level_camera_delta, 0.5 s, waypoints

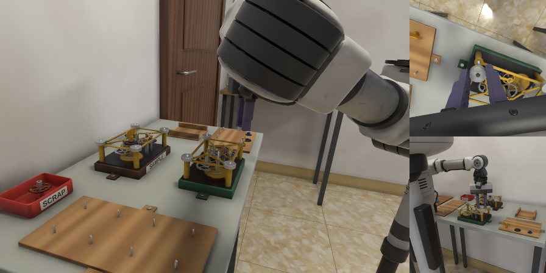R 106 176 618, 0 100 0, 29 0 -96, 24. Base. Camera 294, 2 33 94, 100 -6 0

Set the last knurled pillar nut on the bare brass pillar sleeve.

R501532499500500500495 B500500500
